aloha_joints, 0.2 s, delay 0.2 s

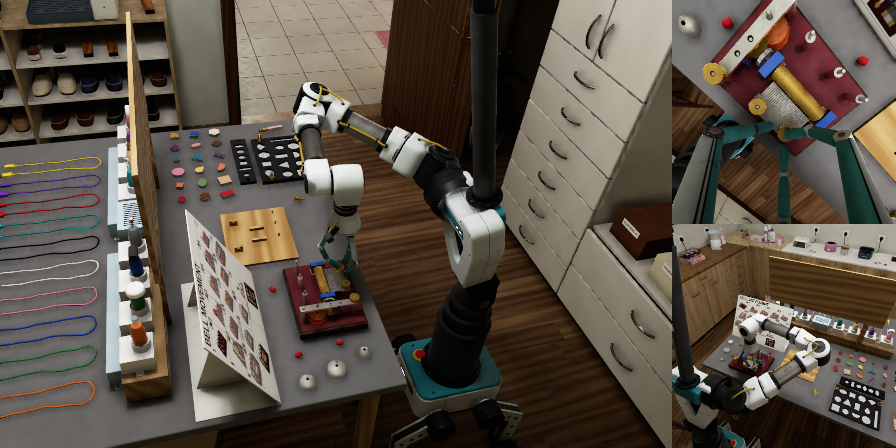R joints 124 40 -95 125 -73 88 -22, 392 -71 72, 0 1 -100, 28 -96 -1, 25, tips 0 -25 200, 5 5 193, -21 12 200. Torso joints 176. Base. Camera 758 982 1228, -23 -71 -67, -96 26 6
[2.159, 0.705, -1.652, 2.182, -1.269, 1.537, -0.392, 0.14, 0.000, -0.025, 0.200, 0.005, 0.005, 0.193, -0.021, 0.012, 0.200, 0.176, 0.000, 0.000, 0.000]

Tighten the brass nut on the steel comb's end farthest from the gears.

[2.138, 0.705, -1.643, 2.183, -1.290, 1.543, -0.509, 0.26, 0.000, -0.022, 0.200, 0.038, 0.020, 0.204, -0.020, 0.011, 0.200, 0.175, 0.000, 0.000, 0.000]
